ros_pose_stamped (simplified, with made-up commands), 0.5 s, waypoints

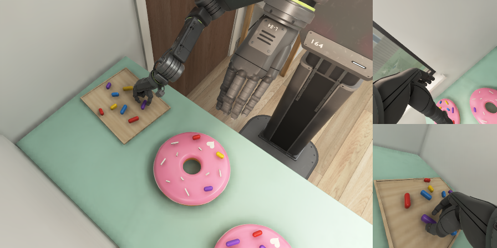R 434 -469 827, 18 7 -98, 38 -93 0, 11, tips 13 23 105, 13 57 106, 6 36 62, -8 33 56, -18 33 50. L 516 -89 1324, 0 0 -100, -100 0 0, 81, tips 13 10 103, 18 -89 104, 3 -90 105, -11 -90 102, -24 -88 86. Base. Camera 783 14 1683, -38 -31 -87, -63 77 1
right_pose: {position: {x: 0.4344, y: -0.4694, z: 0.8273}, orientation: {x: -0.977, y: -0.192, z: -0.095, w: 0.018}}
right_gripper: {position: 0.0112}
right_thumb: {thumb_x: 0.0128, thumb_y: 0.0229, thumb_z: 0.1048}
right_index: {index_x: 0.0130, index_y: 0.0573, index_z: 0.1057}
right_middle: {middle_x: 0.0056, middle_y: 0.0361, middle_z: 0.0622}
right_ring: {ring_x: -0.0082, ring_y: 0.0334, ring_z: 0.0557}
right_little: {little_x: -0.0180, little_y: 0.0326, little_z: 0.0499}
left_pose: {position: {x: 0.5159, y: -0.0895, z: 1.3244}, orientation: {x: 0.707, y: -0.707, z: -0.001, w: 0.000}}
left_gripper: {position: 0.0806}
left_thumb: {thumb_x: 0.0126, thumb_y: 0.0103, thumb_z: 0.1033}
left_index: {index_x: 0.0177, index_y: -0.0890, index_z: 0.1043}
left_middle: {middle_x: 0.0033, middle_y: -0.0895, middle_z: 0.1052}
left_ring: {ring_x: -0.0105, ring_y: -0.0901, ring_z: 0.1021}
left_little: {little_x: -0.0237, little_y: -0.0879, little_z: 0.0857}
base: {forward: 0.0000, left: 0.0000, turn_left: 0.000}

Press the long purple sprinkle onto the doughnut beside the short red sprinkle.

right_pose: {position: {x: 0.4348, y: -0.4688, z: 0.8209}, orientation: {x: -0.977, y: -0.192, z: -0.096, w: 0.018}}
right_gripper: {position: 0.0000}
right_thumb: {thumb_x: 0.0128, thumb_y: 0.0318, thumb_z: 0.1048}
right_index: {index_x: 0.0136, index_y: 0.0465, index_z: 0.1059}
right_middle: {middle_x: 0.0056, middle_y: 0.0361, middle_z: 0.0624}
right_ring: {ring_x: -0.0082, ring_y: 0.0333, ring_z: 0.0557}
right_little: {little_x: -0.0174, little_y: 0.0324, little_z: 0.0493}
left_pose: {position: {x: 0.5152, y: -0.0899, z: 1.3246}, orientation: {x: 0.707, y: -0.707, z: -0.002, w: 0.001}}
base: {forward: -0.0002, left: -0.0002, turn_left: 0.000}
